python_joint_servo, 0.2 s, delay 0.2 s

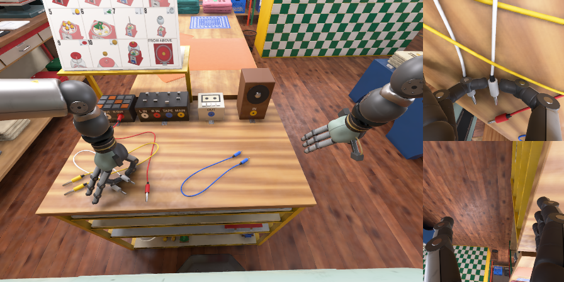R joints 126 72 -124 120 -77 -9 45, 502 -416 80, 31 -12 -94, 2 99 -12, 126, tips 0 -75 145, 23 74 147, 0 74 147, -23 74 147. L joints 115 52 -129 116 -71 15 -71, 424 294 2, -17 -2 -99, 75 -65 -11, 15, tips 0 17 128, 23 -102 129, 0 -15 131, -23 -102 129. Torso joints 620. Base. Camera 131 -3 542, 64 -1 -77, -2 -100 0
right.servo_j([2.195, 1.260, -2.171, 2.086, -1.339, -0.155, 0.778])
right.gripper.move(0.126)
right.move_thumb(0.000, -0.075, 0.145)
right.move_index(0.023, 0.074, 0.147)
right.move_middle(0.000, 0.074, 0.147)
right.move_ring(-0.023, 0.074, 0.147)
left.servo_j([2.012, 0.903, -2.250, 2.025, -1.231, 0.254, -1.238])
left.gripper.move(0.015)
left.move_thumb(0.000, 0.017, 0.128)
left.move_index(0.023, -0.102, 0.129)
left.move_middle(0.000, -0.015, 0.131)
left.move_ring(-0.023, -0.102, 0.129)
torso.move(0.620)
base.move(0.000, 0.000, 0.000)

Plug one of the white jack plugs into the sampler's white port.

left.servo_j([2.009, 0.903, -2.252, 2.025, -1.231, 0.253, -1.237])
left.gripper.move(0.009)
left.move_thumb(0.000, 0.014, 0.129)
left.move_index(0.023, -0.102, 0.130)
left.move_middle(0.000, -0.011, 0.129)
left.move_ring(-0.023, -0.102, 0.130)
